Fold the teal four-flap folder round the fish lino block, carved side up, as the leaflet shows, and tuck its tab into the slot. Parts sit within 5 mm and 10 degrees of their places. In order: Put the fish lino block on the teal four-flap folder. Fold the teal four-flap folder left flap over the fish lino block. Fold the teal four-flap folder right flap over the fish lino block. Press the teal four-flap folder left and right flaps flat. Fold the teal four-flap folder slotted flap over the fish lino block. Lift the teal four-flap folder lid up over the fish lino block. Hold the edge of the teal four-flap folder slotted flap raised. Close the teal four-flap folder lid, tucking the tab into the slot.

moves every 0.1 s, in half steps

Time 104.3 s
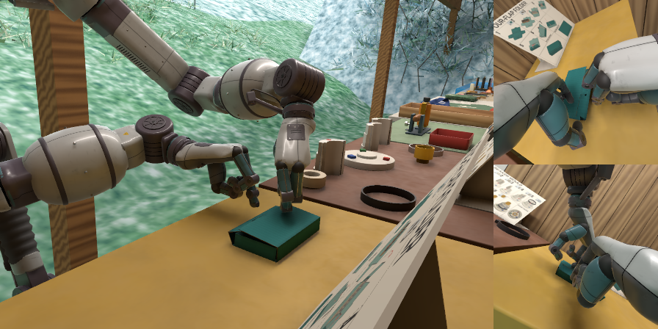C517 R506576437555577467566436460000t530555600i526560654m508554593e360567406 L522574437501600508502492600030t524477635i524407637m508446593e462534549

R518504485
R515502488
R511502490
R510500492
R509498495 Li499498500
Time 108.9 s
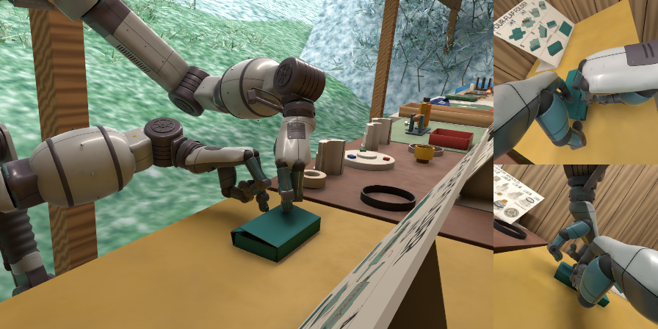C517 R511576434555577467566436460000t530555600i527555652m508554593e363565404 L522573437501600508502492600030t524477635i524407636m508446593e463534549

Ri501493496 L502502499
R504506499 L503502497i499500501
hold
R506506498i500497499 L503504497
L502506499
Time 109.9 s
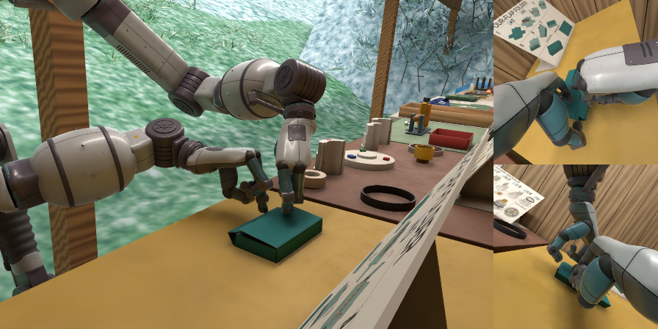C517 R511576433555577468566436460000t530554600i528549649m508554593e364565404 L522574436501600508502492600031t524477635i524406637m508446593e463534548

hold
Ri500501500 Li500501500
hold
hold
R497502503i500500501 L500500500500504500500
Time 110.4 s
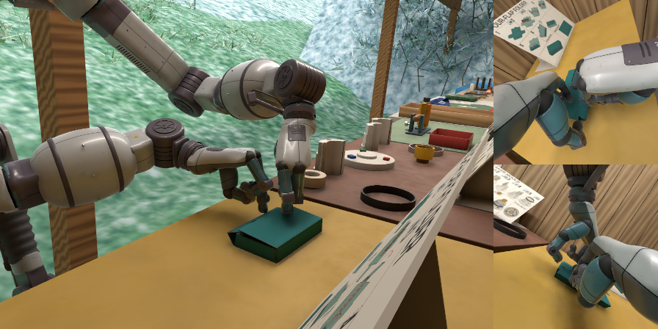C517 R511576433555577468566436460000t530555600i528549648m508554593e364565404 L522574436501600508502492600031t524477635i524406636m508446593e463534548

R490498508 L501500502500508500500i500501500
R484490510i500499500 L501498502
R477480508501502502500i499503501
R457462505508502512500i499506503e485504499
R436450493515504524500i499507503e482506496
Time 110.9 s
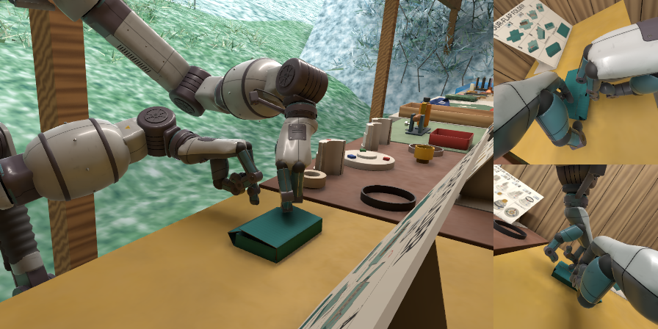C517 R504571435551581470569441458000t530555600i527556652m508554593e361566405 L522574436501600508505492600030t524477635i524407636m508446593e463533548

R430444472520504531500i499505502e483504489
R432454452521504535500e488502485 L500502500
R441460441520502533500
R448466444517502530500
R468480463509502520500
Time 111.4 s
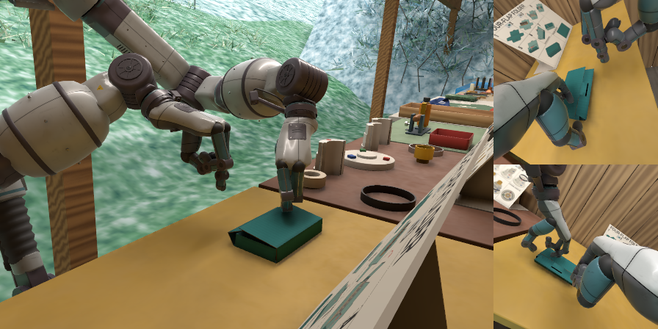C517 R488561424528595483579468449000t530555600i526559653m508554593e357567401 L522573436501600508505492600030t524477635i524407636m508446593e463533548

R488492485503502509500
hold
hold
hold
hold
Ri500501500
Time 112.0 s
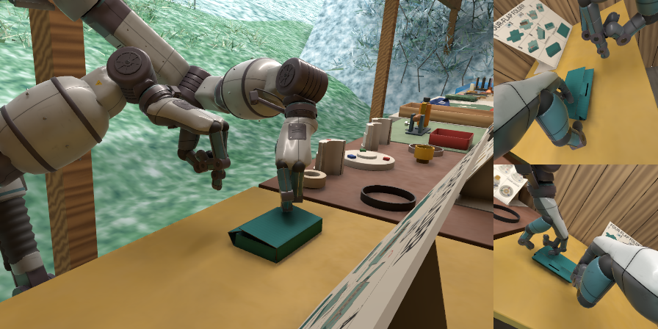C517 R487561423526595484580470448000t530555600i526559653m508554593e358566401 L522573436501600508505492600030t524477635i524407636m508446593e463533548

Rt500500509i499511503m500500505
Rt497490536i499527506m499503524
Rt494460552i500551504m498529550
Rt493438542i503558497m498566554 Li500499501
Rt495444519i505543495m499564536
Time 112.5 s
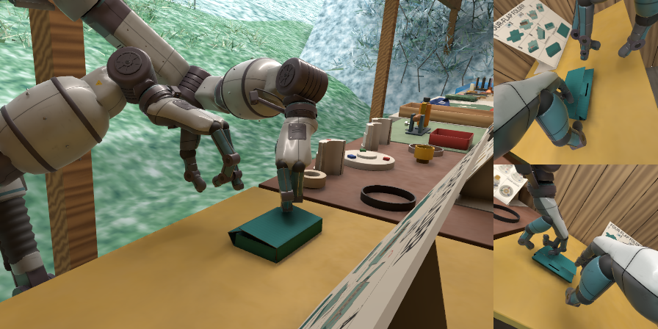C517 R487561423525595484580470448074t523510654i526614657m506595651e358566401 L522573436501600508505492600030t524477635i524407636m508446593e463533548

Rt497465501i504523495m500544512
Rt499485498m500520500
Rm500511500
hold
R505500496501502502500m500503500 Li499499500
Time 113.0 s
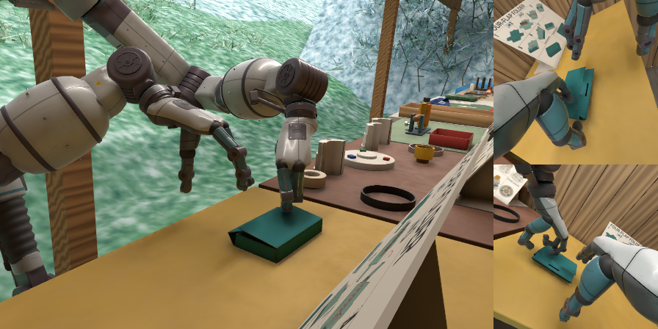C517 R487561423525595484580470448119t521487652i529627654m506630655e358566401 L522573436501600508505492600030t524477635i524407637m508446593e463533548

R537506478505504515500e550480497
R574510459510508528500e603448467
R598512448513510536500e636416434
R598516446513512536500e632400423
R576528456510508528500e598410431
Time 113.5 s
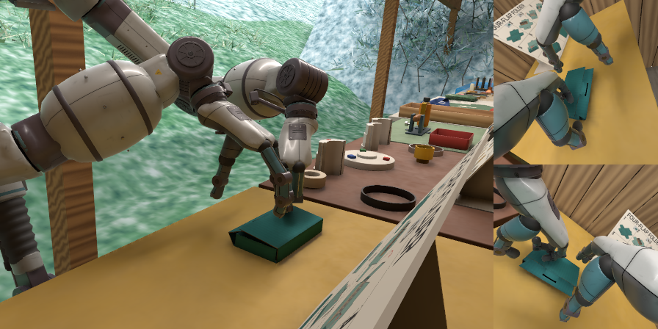C517 R505565413500600491580495440119t521486652i529627654m506630655e382552391 L523574436501600508505492600030t524477635i524406636m508446593e463533548

R552540469509506518500e560432442
R525550480e524462455
R511550490e502488476
R503544497e491504493 Li500501500
R500538500
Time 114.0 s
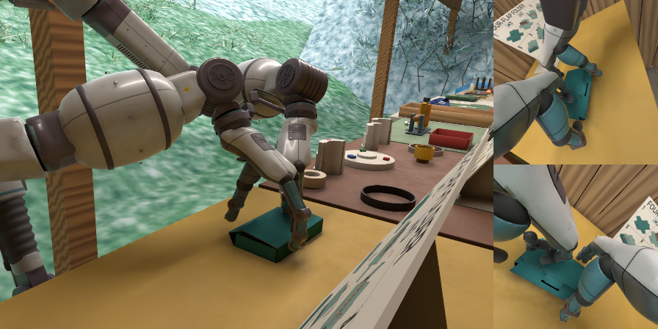C517 R510576409494600494579501438119t521486652i529627654m506630655e389543382 L522574436501600508505492600030t524477635i524406636m508446593e463533548

R500522500
hold
hold
Rt500505501i500499500m500498500
Ri500497500m500495500
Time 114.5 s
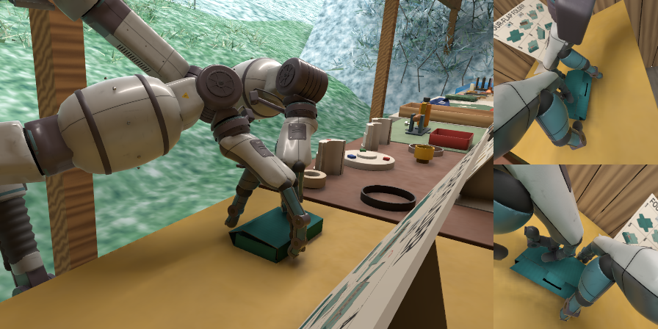C517 R510578409495600494579501439118t522489652i529625655m506629655e388544383 L522573436501600508505492600030t524477635i524407636m508446593e463533548

hold
Rt500503501i501504499m500501500
Rt500506501i501504499m500501500
Rt500510502i501500500m500499500
Rt500513502i500495501m500496500
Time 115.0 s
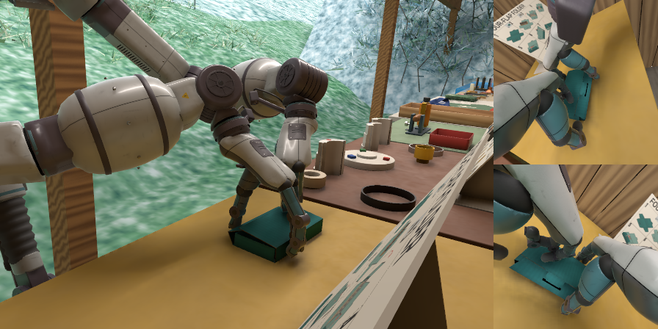C517 R510578409495600494579501439107t522497654i530623656m506626655e388544383 L522574436501600508505492600030t524477635i524407636m508446593e463533548

Ri500495501
Rt500509501i500496501m500497501
Ri500496501m500498500
Rt500504500m500498500
R502502499 Li500499500
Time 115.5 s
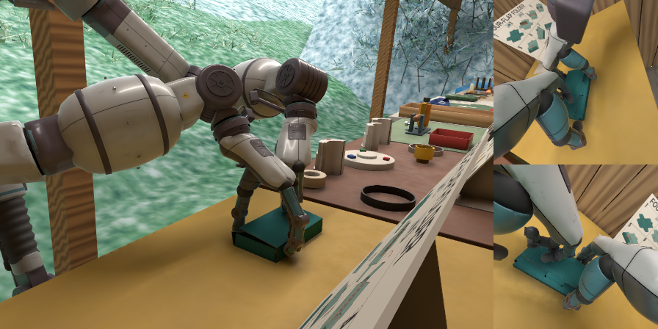C517 R510577409495600494579501439095t521505655i530619657m506622655e388544383 L522574436501600508505492600030t524477635i524407636m508446593e463533548

R504502499t500503500i499496500m500499500
Rt500504500m500499500
Ri500497500m500498500
Rt501505500
Ri500497500m500498500 Li499499501
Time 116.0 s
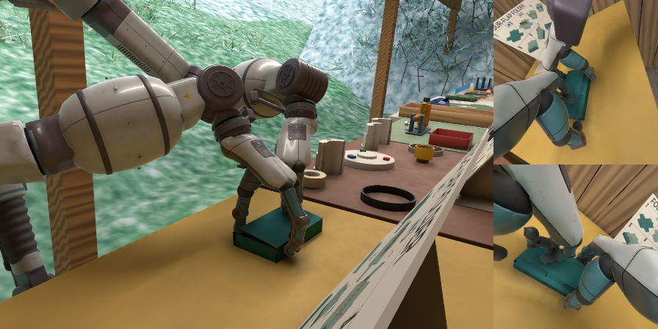C517 R511578409494600494579501439092t521506655i530617656m506620655e388543383 L522574436501600508505492600030t524477635i524407636m508446593e463533548

Rt501505500i500496500
Rm500498500
hold
Rt501501500i500498500
Rt501499500i500499500
Rt501502500i500496500m500499500
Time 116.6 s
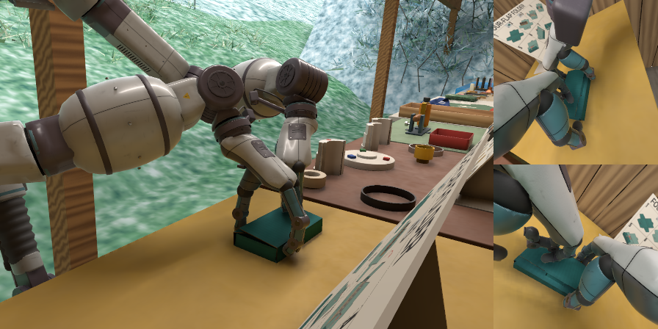C517 R511578409494600494579501439090t521507654i530617656m506618655e388543383 L522574436501600508505492600030t524477635i524407637m508446593e463533548

Rt501506500i500495500m500498500
R502500499
Ri500495500m500498500
R502498499t500503500i500497500 L500502500
Rt500501500i500498500
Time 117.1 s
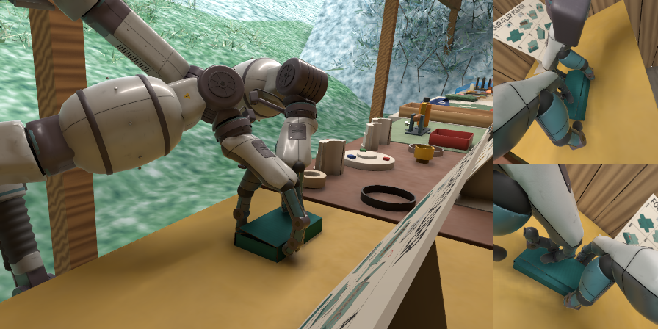C517 R511578409494600494579501439087t521508654i530615655m506616655e389543383 L522574436501600508505492600030t524477635i524407637m508446593e463533548

Rt500499499i500499500 L500504500i500499500
Rt500498499m500501500 L500506500i500499499
Ri499500500
Ri500499500m499500500
hold
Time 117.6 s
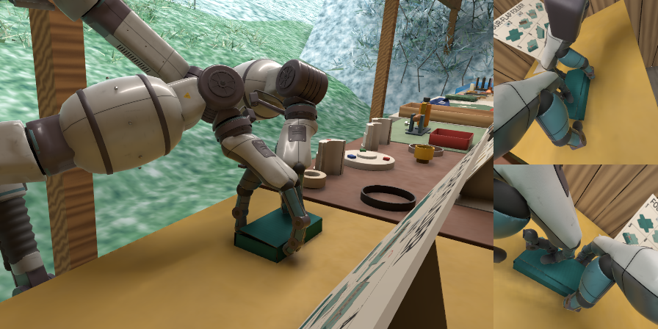C517 R511578409495600494579501439089t521506653i530615655m506617655e389543383 L522574436501600508505492600030t524477635i524406636m508446593e463534548

hold
Ri500500499 L500502500i499500501
L500506500
L500508500
L500508500
Ri500499501m500499500 L500506500
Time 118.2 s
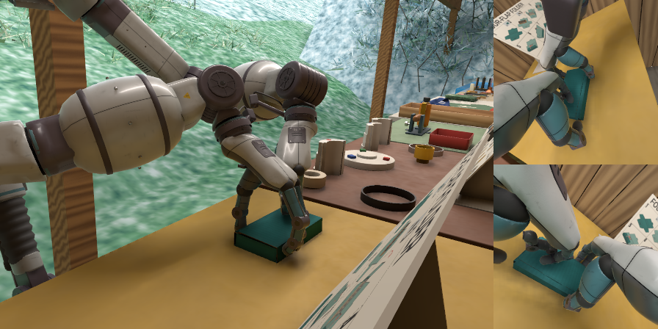C517 R511578409495600494579501439090t521506653i530615654m505616655e389543383 L522575436501600508505492600030t524477635i524407636m508446593e463534548

L500506500
hold
L500506500i499499501
Ri500499500
hold
Li499498502
Rt500499500 L501504502
Rt500494501i500503500m500503500 L501502502
R502496499t500494500i500501500m500501500 L501496502
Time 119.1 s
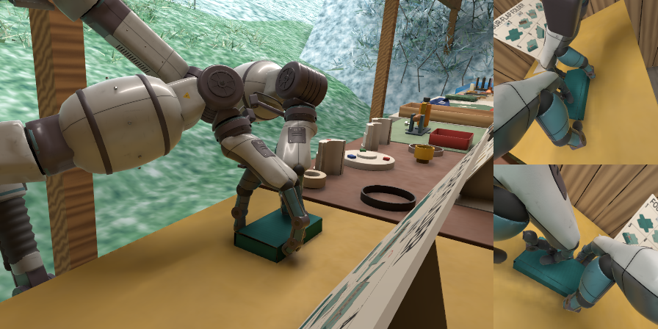C517 R511578409495600494579500439094t521503654i530617655m505617655e389543383 L522575436501600508505492600030t524477635i524407637m508446593e463534548

R502488499t500491500i500505500m500504500 L500486500i499498501
R497462497t500491500i500507500m500506500 L505462509t497503506i498494507
R487428494t500491500i500508500m500508500 L514428522t496507511i498496509
R466410493t500498500i500501500m501502500e501486472 L522408543t497507514i498494512
R439420494t501498500i500501500m501503500 L523410558t498505509i499498508
